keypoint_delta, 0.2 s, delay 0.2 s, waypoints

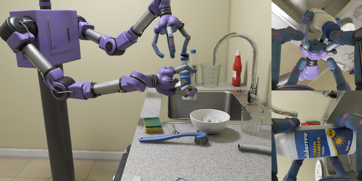R 237 301 1242, 89 13 45, -34 83 44, 104, tips 0 -63 178, 64 -3 178, -3 60 178, -56 4 178. L 171 166 1274, 13 92 -36, 99 -16 -5, 84, tips 0 52 179, 52 0 179, 0 -52 179, -52 0 179. Camera 444, -1 26 96, 100 4 0

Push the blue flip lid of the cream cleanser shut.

R500498500495513506506487493t500518496i474519492m518473492r523480492 L497509497504500499495501500t500500500i500500500m500500500r500500500
